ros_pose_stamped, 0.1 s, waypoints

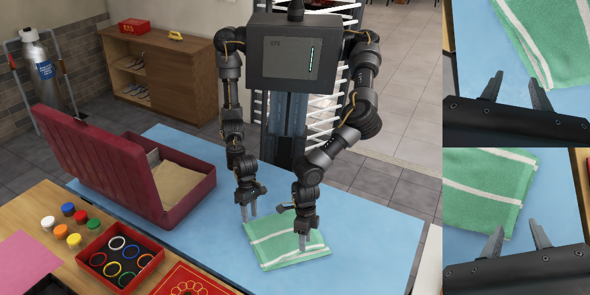R 521 -88 100, 29 15 -95, 87 -44 20, 47. L 609 121 102, 22 10 -97, -95 25 -19, 48. Base. Camera 1461 47 1104, -79 -20 -58, -22 97 -3
right_pose: {position: {x: 0.5205, y: -0.0884, z: 0.1004}, orientation: {x: 0.833, y: 0.528, z: 0.165, w: 0.017}}
right_gripper: {position: 0.0470}
left_pose: {position: {x: 0.6087, y: 0.1206, z: 0.1023}, orientation: {x: -0.610, y: 0.783, z: -0.028, w: 0.119}}
left_gripper: {position: 0.0482}
base: {forward: 0.0000, left: 0.0000, turn_left: 0.000}

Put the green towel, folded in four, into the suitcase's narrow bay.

right_pose: {position: {x: 0.4856, y: -0.0727, z: 0.1003}, orientation: {x: 0.876, y: 0.460, z: 0.145, w: 0.003}}
right_gripper: {position: 0.0500}
left_pose: {position: {x: 0.6031, y: 0.1165, z: 0.0996}, orientation: {x: -0.523, y: 0.844, z: -0.008, w: 0.122}}
base: {forward: 0.0003, left: 0.0000, turn_left: 0.000}
